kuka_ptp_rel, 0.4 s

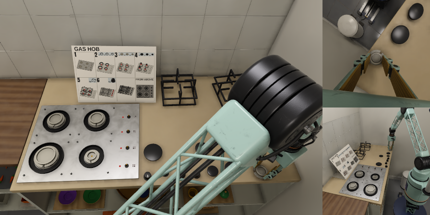R joints 59 43 98 0 39 1, 442 -692 31, 0 0 -100, 87 50 0, 47. Torso joints 101. Camera 30 -202 1005, 61 -4 -79, -3 -100 3

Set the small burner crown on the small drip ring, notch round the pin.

PTP_REL {A1 -1.23, A2 -4.00, A3 2.54, A4 0.05, A5 1.36, A6 0.19}
GRIP(42.5)
